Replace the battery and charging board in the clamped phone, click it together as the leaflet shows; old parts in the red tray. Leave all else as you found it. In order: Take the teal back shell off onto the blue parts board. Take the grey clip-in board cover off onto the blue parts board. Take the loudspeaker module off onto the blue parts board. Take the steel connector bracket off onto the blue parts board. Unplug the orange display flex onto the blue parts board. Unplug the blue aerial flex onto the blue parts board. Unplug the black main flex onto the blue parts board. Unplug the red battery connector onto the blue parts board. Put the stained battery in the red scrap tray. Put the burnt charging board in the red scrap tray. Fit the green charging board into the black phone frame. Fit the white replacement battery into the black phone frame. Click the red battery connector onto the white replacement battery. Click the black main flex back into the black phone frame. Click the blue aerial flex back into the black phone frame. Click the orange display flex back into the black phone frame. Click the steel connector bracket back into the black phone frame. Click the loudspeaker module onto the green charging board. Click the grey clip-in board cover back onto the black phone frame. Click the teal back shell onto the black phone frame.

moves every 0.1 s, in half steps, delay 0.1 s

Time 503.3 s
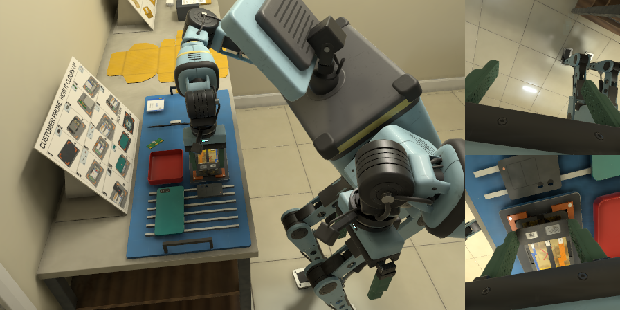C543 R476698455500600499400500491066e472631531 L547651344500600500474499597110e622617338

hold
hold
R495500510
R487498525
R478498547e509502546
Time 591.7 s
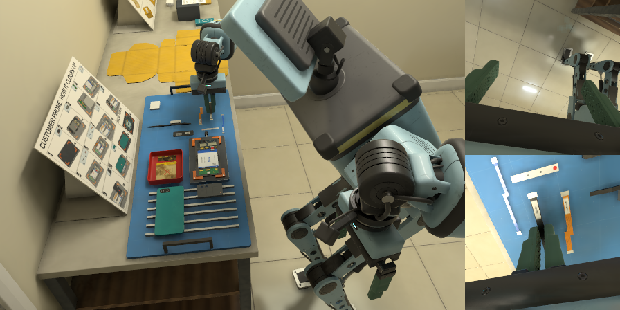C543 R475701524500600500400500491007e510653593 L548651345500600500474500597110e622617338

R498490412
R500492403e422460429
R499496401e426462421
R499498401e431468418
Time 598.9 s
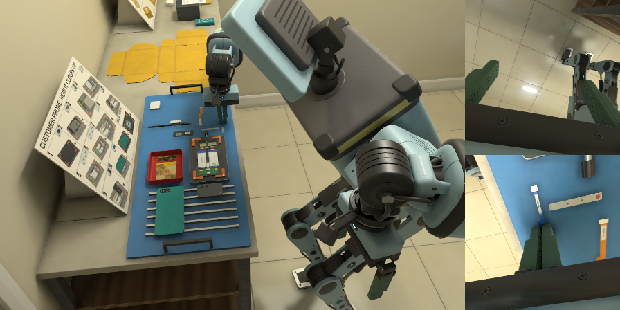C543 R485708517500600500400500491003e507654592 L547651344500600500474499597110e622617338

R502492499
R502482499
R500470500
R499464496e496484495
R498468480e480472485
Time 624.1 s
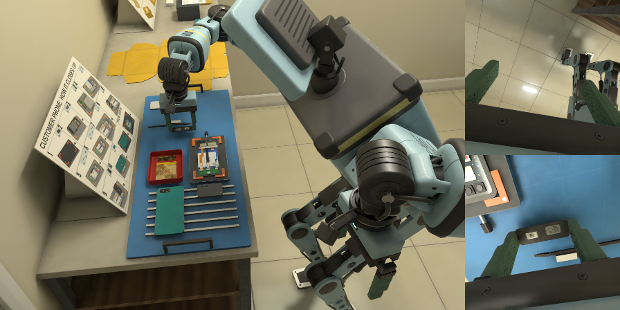C543 R453702503499600500401499490066e487645573 L547651344500600500474500596110e622616338

R527482443e476478459
R536488425
R540494417
R539496415
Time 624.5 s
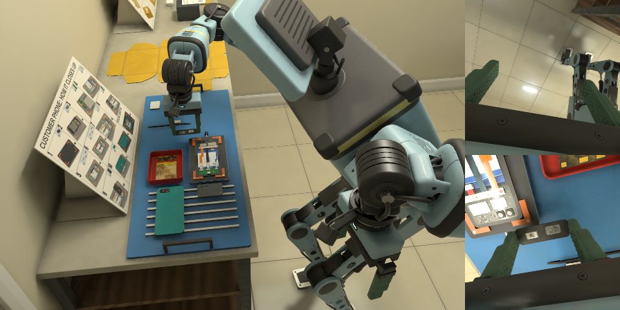C543 R458698491500600501401500490066e482641565 L547651344500600500474500597110e622617338

R539498415
R541500415e472482427
R540502417e476480421
R537502420e479488423
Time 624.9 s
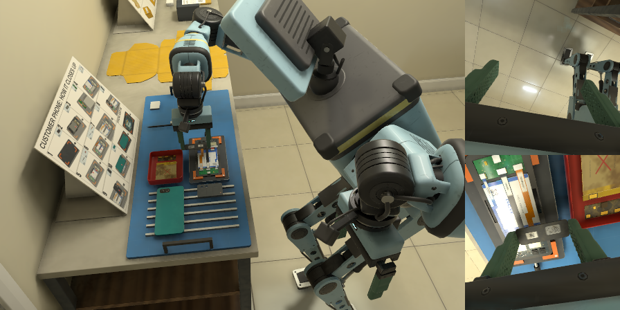C543 R467698473500600501401500490066e475638549 L547651344500600500474500597110e622617338

R532504432e484492434
R526506445
R517506463
R511506477
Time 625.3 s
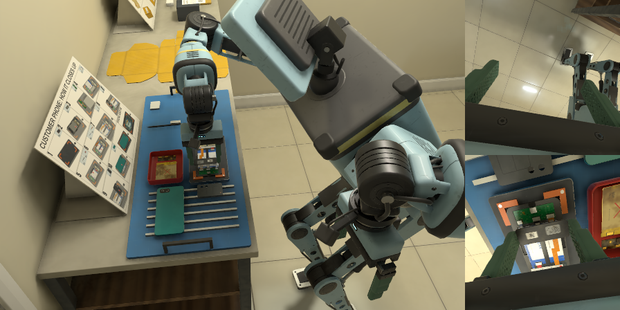C543 R475698458500600501401500490066e471636535 L547651344500600500474500597110e622617338

R505504490
hold
hold
R500508500500502500500
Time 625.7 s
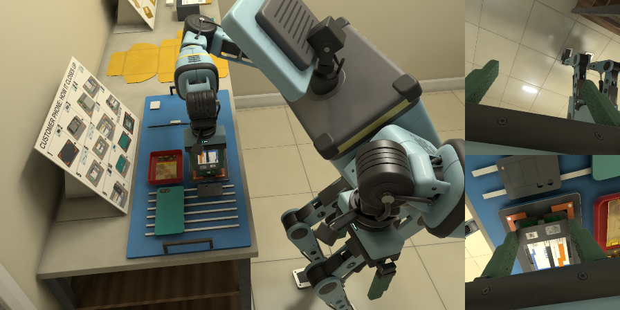C543 R476699455500600500401500490066e471636531 L547651344500600500474500597110e622617338

R499514498
R499514498
R500512500
R501510502
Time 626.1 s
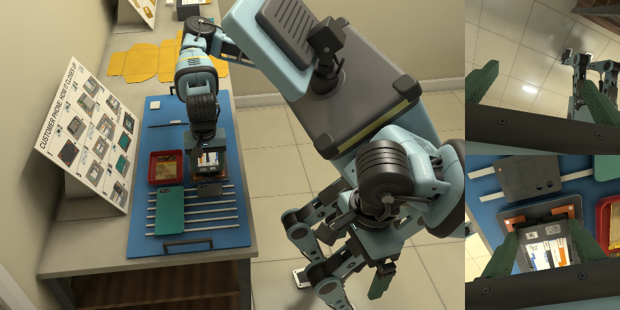C543 R476702455500600500400500491066e470637531 L547651344500600500474499597110e622617338

R500506500
R500506500
R500510500
R500514500
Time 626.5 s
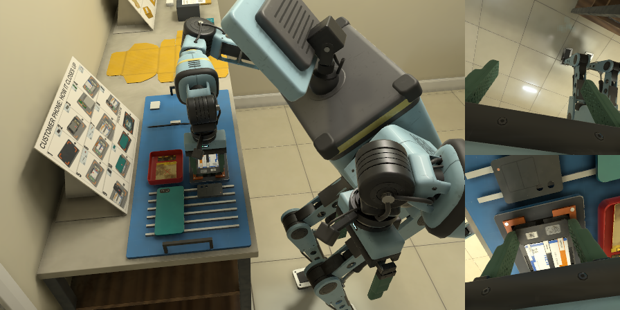C543 R476703455500600500400500491066e470638531 L548651344500600500474499597110e622617338

R500518500499500498500
R500522500
R498522501
hold
hold
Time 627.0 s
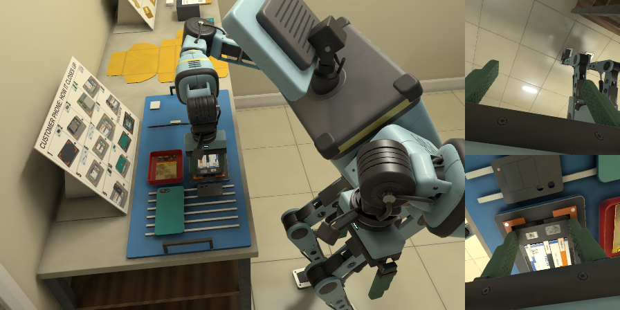C543 R476703455500600500400500491066e470638531 L548651345500600500474499597110e622617338

R500512500
R500502500500500500510
R500500500500500500509
hold
hold
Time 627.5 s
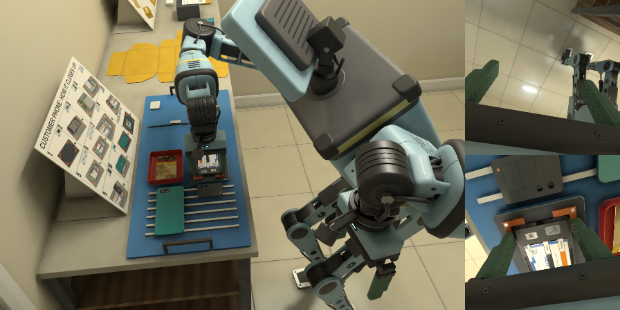C543 R476704455500600500400500491075e470639531 L547651344500600500474499597110e622617338

hold
R498492501
R499484498500500500505
R502478487
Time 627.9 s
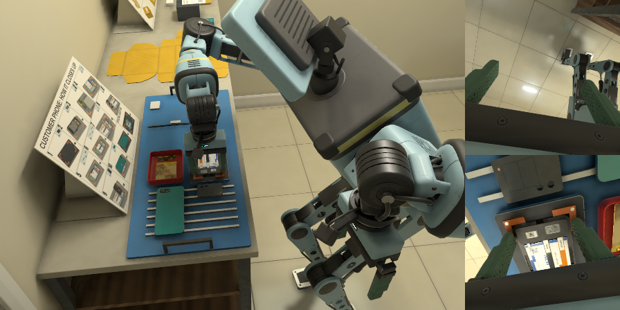C543 R476702455500600500400500491076e470638531 L547651344500600500474499597110e622617338

R503476472
R504482454e501484451
R504492442e500488441
R505500444
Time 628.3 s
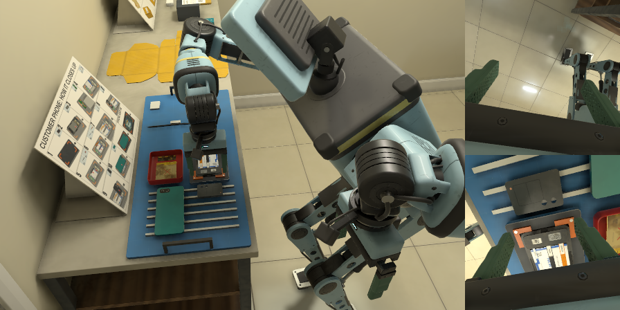C543 R477698447500600500400500491080e470635526 L547651344500600500474500597110e622617338

R506506454
R503512472
R501514485
R500508494
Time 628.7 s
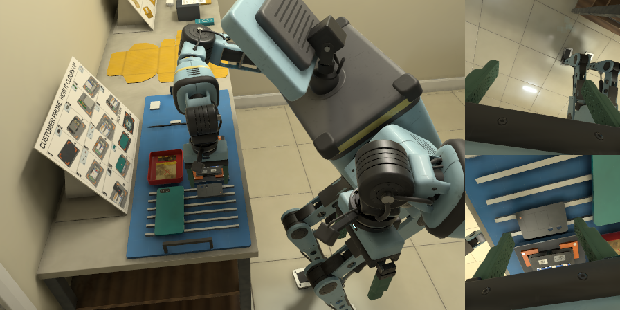C543 R478700439500600500400500491080e470636516 L547651344500600500474500597110e622616338

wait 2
R500500500
R500502500
R501512502
R499522503
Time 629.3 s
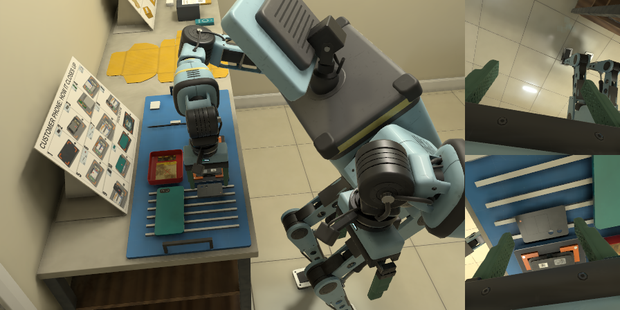C543 R478700438500600500400500491080e470636515 L547651344500600500474499597110e622616338

R499524503
R500518500
R500512500
R500508500
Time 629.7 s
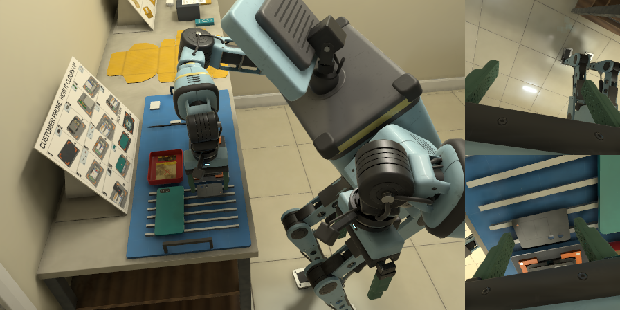C543 R478705438500600500400500491080e469639515 L547651344500600500474499597110e622616338

hold
hold
R500500500500500500475
hold
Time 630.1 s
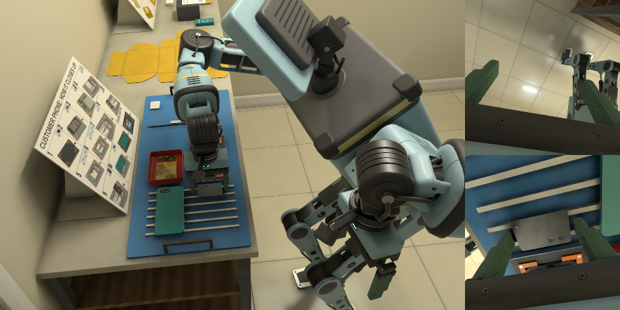C543 R478706438500600500400500491080e469639515 L547651344500600500474499597110e622616338

hold
hold
hold
R500494500
R500486500
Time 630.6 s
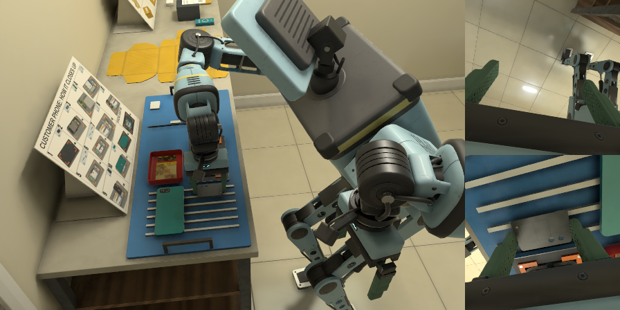C543 R478706438500600500400500491069e469639515 L547651344500600500474499597110e622616338

R500480500
R499476504
R498476520
R497478541
